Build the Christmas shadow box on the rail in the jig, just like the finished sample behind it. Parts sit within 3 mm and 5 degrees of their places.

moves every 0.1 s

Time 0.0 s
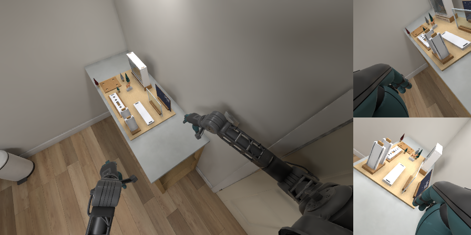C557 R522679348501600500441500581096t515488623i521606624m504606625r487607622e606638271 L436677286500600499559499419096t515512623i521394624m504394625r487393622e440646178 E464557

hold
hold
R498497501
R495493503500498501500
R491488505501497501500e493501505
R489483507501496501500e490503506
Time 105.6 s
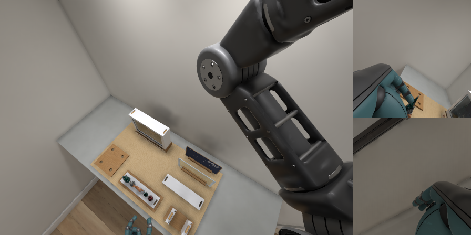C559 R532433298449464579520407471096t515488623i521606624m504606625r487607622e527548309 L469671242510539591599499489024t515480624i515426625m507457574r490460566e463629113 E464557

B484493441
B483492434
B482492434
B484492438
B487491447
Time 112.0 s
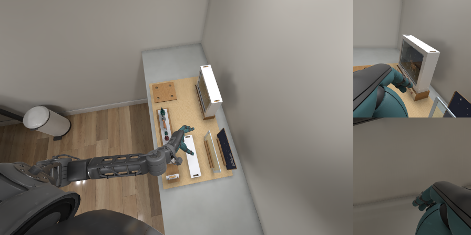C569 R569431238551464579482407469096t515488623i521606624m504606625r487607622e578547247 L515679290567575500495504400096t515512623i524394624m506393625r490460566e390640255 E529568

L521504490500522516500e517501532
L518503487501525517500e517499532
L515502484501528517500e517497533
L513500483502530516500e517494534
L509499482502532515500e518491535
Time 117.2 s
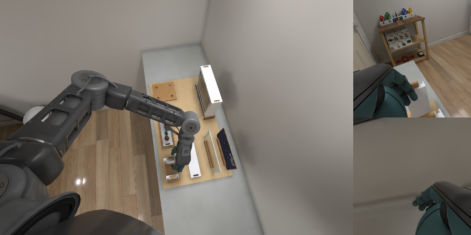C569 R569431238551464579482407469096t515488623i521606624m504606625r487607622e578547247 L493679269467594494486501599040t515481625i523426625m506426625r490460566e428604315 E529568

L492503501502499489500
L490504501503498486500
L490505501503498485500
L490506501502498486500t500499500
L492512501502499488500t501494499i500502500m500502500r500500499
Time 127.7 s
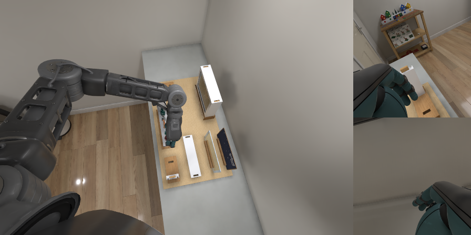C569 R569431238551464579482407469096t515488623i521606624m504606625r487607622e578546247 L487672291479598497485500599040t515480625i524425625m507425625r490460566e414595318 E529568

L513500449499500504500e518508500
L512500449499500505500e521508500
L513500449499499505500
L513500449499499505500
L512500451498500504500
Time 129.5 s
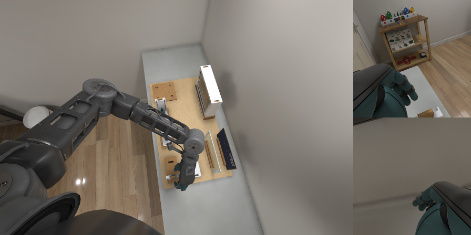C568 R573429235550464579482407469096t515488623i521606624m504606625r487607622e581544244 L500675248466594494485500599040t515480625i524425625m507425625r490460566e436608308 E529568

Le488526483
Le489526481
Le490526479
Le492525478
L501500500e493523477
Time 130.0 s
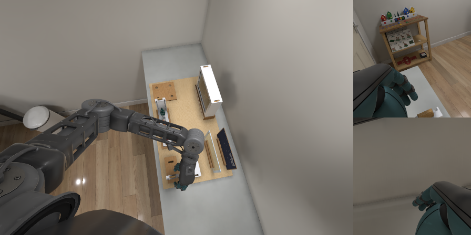C569 R569431238551465579482407469096t515488623i521606624m504606625r487607622e578546247 L496678251466594494485501599040t515480625i524425625m507425625r490460566e427625301 E529568

L501500500501500500500e494522477
L500500500e496515484
hold
hold
hold
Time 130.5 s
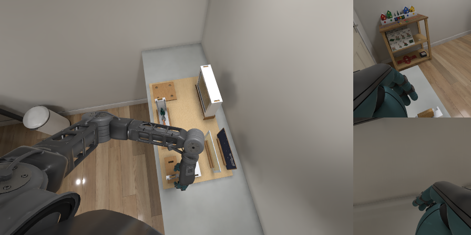C569 R569431238551464579482407469096t515488623i521606624m504606625r487607622e578546247 L496678251466594495485500599040t515480625i524425625m507425625r490460566e425631294 E529568

hold
L497508500500499500500
L494517500500498500500t500497500m500501500
L492522499t501493499i499502500m500503499r500500499
L492522498499499500500t500494500i500505500m500505500r499500500
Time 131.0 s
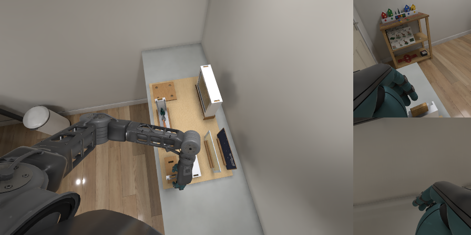C569 R569431238551464579482407469096t515488623i521606624m504606625r487607622e578546247 L494685251466594494483500599034t515476624i524426625m506427625r490460566e423632293 E529568

L493519499i500505500m500505500r500500501
L495514500i500505500m500504500r500500501
L498507500t500497499i500501500m500501500
L499502499t501492498i499503499m500503499r500500498
Lt500500499i500501500m500501500r500500499
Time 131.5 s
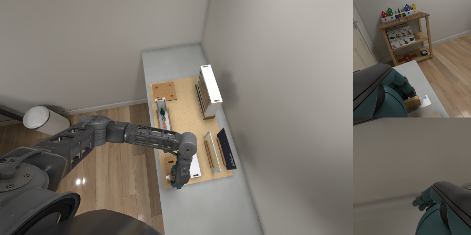C569 R569431238551464579482407469096t515488623i521606624m504606625r487607622e578546247 L492690251466594493482501598022t516470623i523432625m506432625r490460566e421633291 E529568

Lt500498500i500504500m500505500
Lr500500501
Li500504500m500504500
Lt500498500i500504500m500505500
Lt500497500i500504500
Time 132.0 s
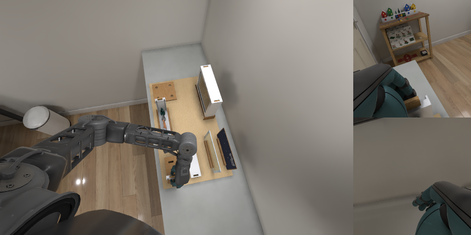C569 R569431238551464579482407469096t515488623i521606624m504606625r487607622e578546247 L492690250466594493482501598017t515469624i524437625m506437625r490460566e421633291 E529568

Li500504500m500505500
Lt500502500i500505500m500499500
Lt500498499i500501499m500502499
Lt500492498i499502499m500503498r500500498
Lt501486496i499503498m499506497r500500497
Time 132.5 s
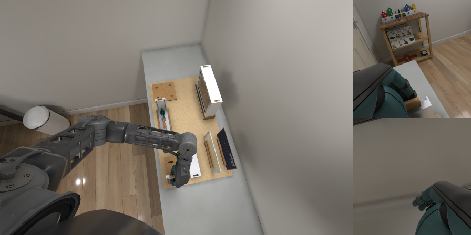C569 R569431238551464579482407469096t515488623i521606624m504606625r487607622e578546247 L492690250466594493482501598015t515469624i524439625m507439625r490460565e421633291 E529568

Li499505499
Lr500500497
Lm500506498r500500497
Li499505498
Lr500500497
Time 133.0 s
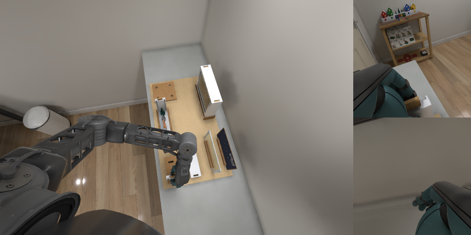C569 R569431238551464579482407469096t515488623i521606624m504606625r487607622e578546247 L492690250466594493482501598013t515468624i523439625m506440625r490460561e421633291 E529568

L500499500
L500492500
L500484500r500499497
L500479501
L500476500
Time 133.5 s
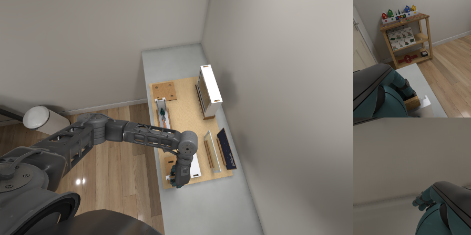C569 R569431238551464579482407469096t515488623i521606624m504606625r487607622e578546247 L492683251466594493483501598013t516468624i523439625m506440625r490459557e421632293 E529568

L500471500t500489497r500499499
L500466500
L500468500
L500475500
L500486500
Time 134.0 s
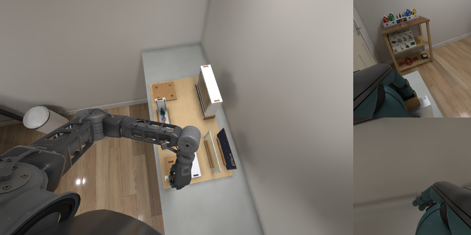C569 R569431238551464579482407469096t515488623i521606624m504606625r487607622e578546247 L492668250466594494483500598014t515468624i523439625m506440625r490458556e421629296 E529568

hold
hold
hold
hold
L500501500500499500500
L499502500500496500500
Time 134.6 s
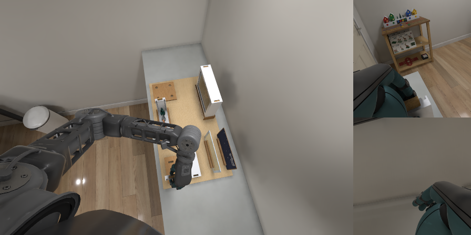C569 R569431238551464579482407469096t515488623i521606624m504606625r487607622e578546247 L492667250466594493482501598014t515468624i523439625m506440625r490458556e421629296 E529568

L499503500500493500500e491503495
L499505501500491500500
L500507501500488500500e485505490
L499508502501485500500e481506487
L499509501500481500500e477505486
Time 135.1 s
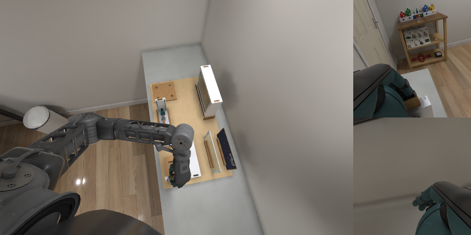C569 R569431238551464579482407469096t515488623i521606624m504606625r487607622e578546247 L492670251468594487463500593014t515468624i523439625m506440625r490458556e414631292 E529568

L499509503500478500500e473504485
L500510503500475500500e471503483
L500511503500472500500e468501482
L500511505500468500500e464497481
L500511507501465500500e462494480
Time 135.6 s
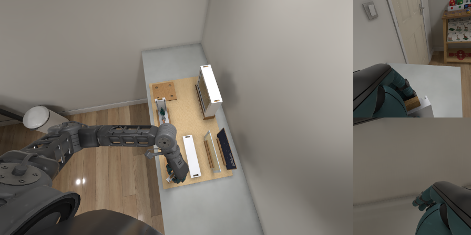C569 R569431238551465579482407469096t515488623i521606624m504606625r487607622e578546247 L492676252477594473423500564014t515468624i523439625m506440625r490458556e397632283 E529568

L500510509501462500500e462491480
L500508509500462500500e465489482
L500507510500465500500e471488484
L500505510501469499500e477489486
L500504510501471499500e481491488
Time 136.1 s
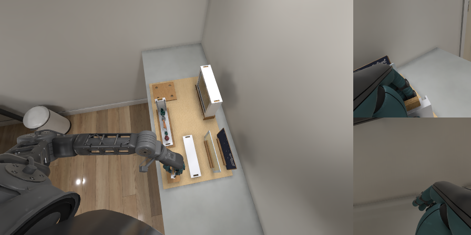C568 R573429235550464579482407469096t515488623i521606624m504606625r487607622e581544244 L496678254498594466400499503014t515468624i523439625m506440625r490458556e384624270 E529568

L500503509500472500500e485494488
L500502510500474500500e488496487
L499502511500475500500e490498486
L499501511500475500500e492500485
L499500511500475500500e494501485
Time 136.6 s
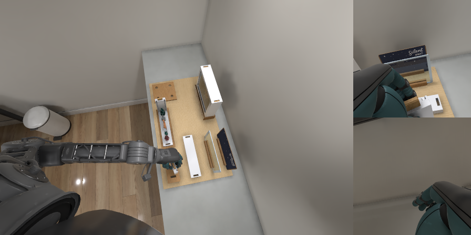C569 R569431238551465579482407469096t515488623i521606624m504606625r487607622e578546247 L493682262512594468408499461014t515468624i523439625m506440625r490458556e374625267 E529568

L498499512500475500500e496502485
L497498514500474500500e498503486
L497498515500473500500e500505487
L497496517500473500500e503506488
L495494518500473500500e505507489
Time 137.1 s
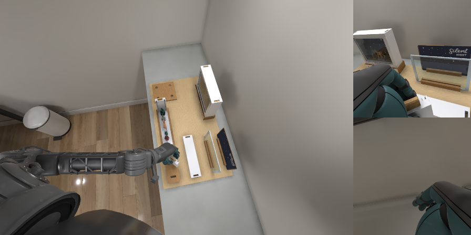C569 R569431238551465579482407469096t515488623i521606624m504606625r487607622e578546247 L492681270525594477437498423014t515468624i523439625m506440625r490458556e373627260 E529568

L493493520501471500500e506508491
L492491521501470500500e509510492
L492489521500472500500e511511493
L492488519500475500500e511510494
L491488517500479501500e511509494
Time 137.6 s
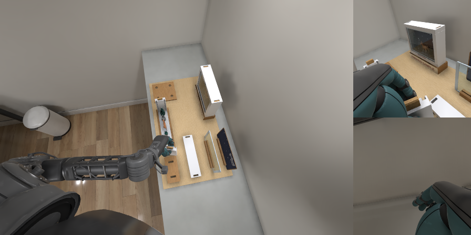C569 R569431238551464579482407469096t515488623i521606624m504606625r487607622e578546247 L488676282534594495488499401014t515468624i523439625m506440625r490458556e377631256 E529568

L492489515500482501500e510508495
L493490512500485500500e509508496
L494491510500488500500e507506497
L495493508500491500500e506505497
L496495505500494500500e504503498
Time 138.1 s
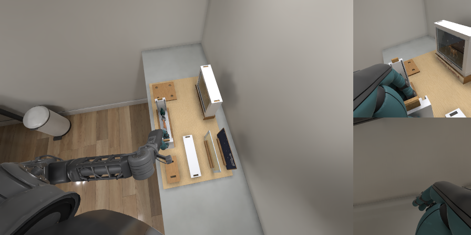C569 R569431238551464579482407469096t515488623i521606624m504606625r487607622e578546247 L485671289534594504515499401014t515468624i523439625m506440625r490458556e381635254 E529568

L498497502500496501500e503502499
L499499501e502500500
hold
hold
hold
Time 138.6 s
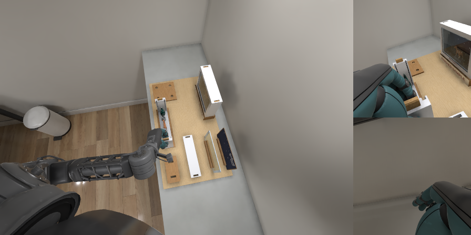C568 R573429235550465579482407469096t515488623i521606624m504606625r487607622e581544244 L487667286533594505519499402014t515468624i523439625m506440625r490458556e386632250 E529568

L500507506501501500500
L499515511
L498520514501501501500
L498522514501501501500
L499519510501501501500
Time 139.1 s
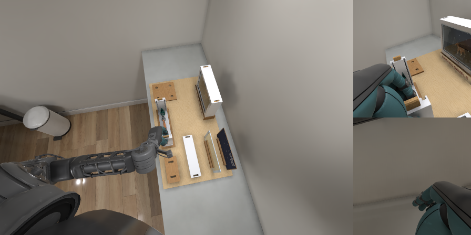C569 R569432238551465579482407469096t515488623i521606624m504606625r487607622e578547247 L484678295532595506517501401014t515468624i523439625m506440625r490458556e381634255 E529568

L500515504
L500508500
hold
L500500500
hold
L500500500
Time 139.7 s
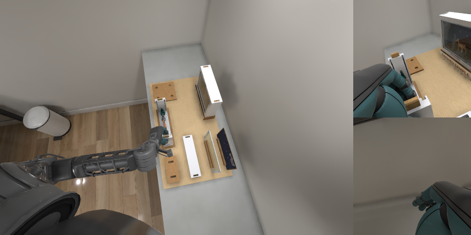C569 R569432238551464579482407469096t515488623i521606624m504606625r487607622e578547247 L484682296531595506516501401014t515468624i523439625m506440625r490458556e382635255 E529568

L500502500
L500504500
L500505500
L499504500
hold
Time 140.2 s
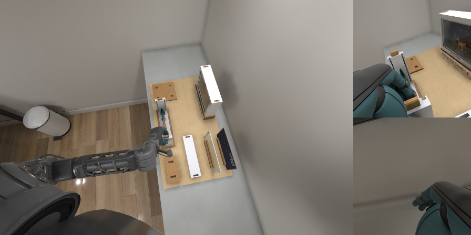C569 R569432238551464579482407469096t515488623i521606624m504606625r487607622e578547247 L483684296531595506516501401014t515468624i523439625m506440625r490458556e382635254 E529568

L500500500
hold
hold
L500500500
L500501500
L500503500
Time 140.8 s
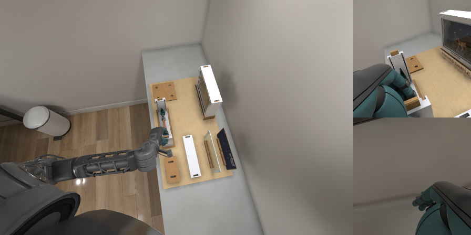C569 R569432238551464579482407469096t515488623i521606624m504606625r487607622e578547247 L483685296531595506516501401014t515468624i523439625m506440625r490458556e382635254 E529568

L500504500
L500505500
L500506500
L500506500e501501503
L500505500
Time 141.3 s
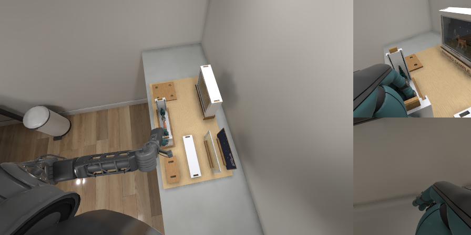C569 R569431238551465579482407469096t515488623i521606624m504606625r487607622e578546247 L483688296531595506516501401014t515468624i523439625m506440625r490458556e382635254 E529568

L500505500
L500506500
L500506500
hold
L500500500
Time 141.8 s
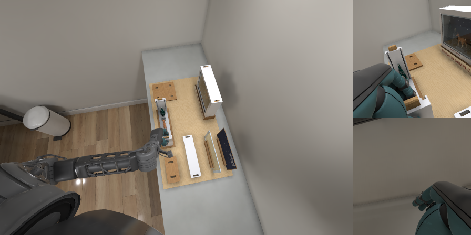C569 R569431238551464579482407469096t515488623i521606624m504606625r487607622e578546247 L483689296532595506516501401013t515468624i523440625m506440625r490458556e382635254 E529568

hold
L500500500
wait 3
Lt500492498i500503499m500505498r500499500
Lt500498500i500501500m500501500r500499500
Lt500501500i500499500m500499500r500501500
Lt500503500i500496500m500496500r500501500
Lt500505500i500494500m500493500
Lt500509500i500492500m500490500r500501505
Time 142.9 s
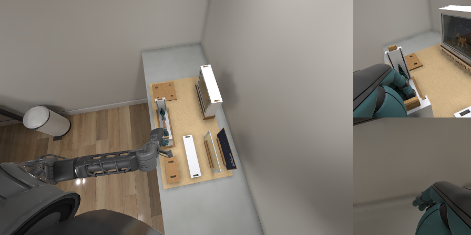C569 R569431238551464579482407469096t515488623i521606624m504606625r487607622e578546247 L483689296531595506516501401020t515472624i523436625m506436625r490458556e382635254 E529568

Lt500506500m500493500r500502506
Lt500503500i500496500r500502506
Lr500500505
Lr500500504
L499498500
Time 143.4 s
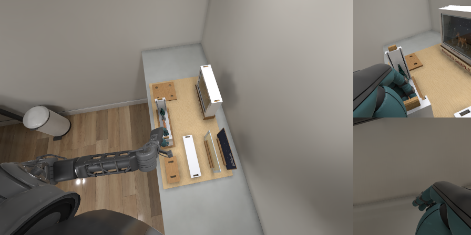C569 R569431238551464579482407469096t515488623i521606624m504606625r487607622e578546247 L483689296531595506516501401033t515477624i523429625m507429625r490460564e382635254 E529568

L497490499
L494481499t500495500i500504500m500505500r500500501
L492471498
L492465498m500505500
L495466499t500496500i500504500m500505500e495495507
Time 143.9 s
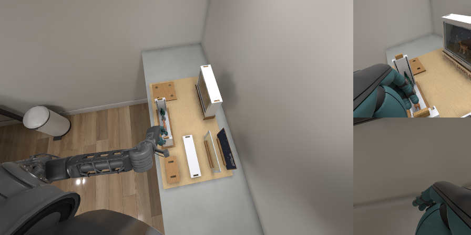C569 R569431238551464579482407469096t515488623i521606624m504606625r487607622e578546247 L480677295532595506516501401024t515473624i523433625m506434625r490460566e378632255 E529568

L498471500i500504500m500505500e499497508
L500480501t500497500m500505500
L500489500t500497500i500504500m500505500
Lt500496500i500504500m500505500
Li500504500m500505500
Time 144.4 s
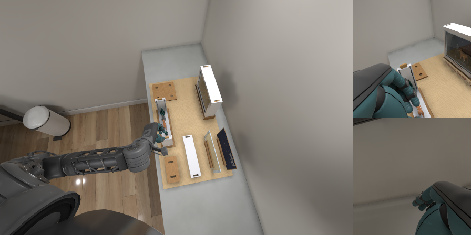C569 R569431238551464579482407469096t515488623i521606624m504606625r487607622e578546247 L480668295531595506516501401013t515468624i523439625m506441625r490460566e378631257 E529568

Lt500496500i500504500m500505500
Lt500496500i500504500m500505500
Lt500496500i500504500m500505500
Lt500496500i500504500
hold
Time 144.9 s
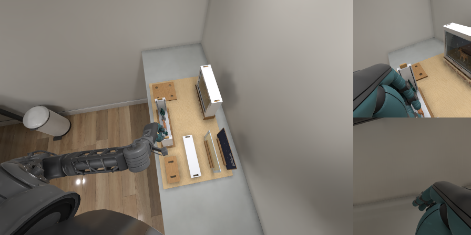C569 R569431238551464579482407469096t515488623i521606624m504606625r487607622e578546247 L480668295531595506516501401001t515463624i523445625m507449625r490460566e378631257 E529568

Lt499504501i501493502m500497501r500500501
Lt499522503i501476504m500485503r500501516
Lt500536502i502460502m499464504r498487542
Lt501538499i498464499m498454500r497457553
Lt501529497i497477497m497466498r496433537
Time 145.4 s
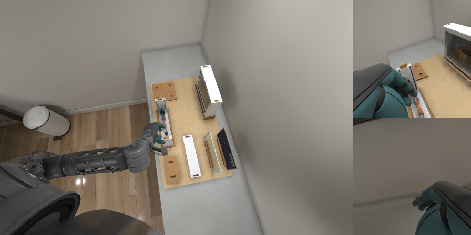C569 R569431238551464579482407469096t515488623i521606624m504606625r487607622e578546247 L480668295531595506516501401052t515487627i525415629m506425630r489457596e378631257 E529568

Lt500519496i496485496r500451515
Lm499489497
Lr501490499
Lm500495499r500493499
hold
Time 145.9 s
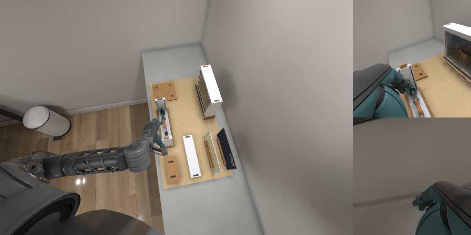C569 R569431238551464579482407469096t515488623i521606624m504606625r487607622e578546247 L480668295531595506516501401096t515512623i521394624m504394625r488395622e378631257 E529568

hold
L507501499500505501500t500488501i500506501m500507500r500506500
L515503497501510502500t500483501i500512501m500512500r500512500
L523505496502514503500t500485501i500514501m500512500r500511500
L526507495502517504500t500487500i500511500m500512500r500511500
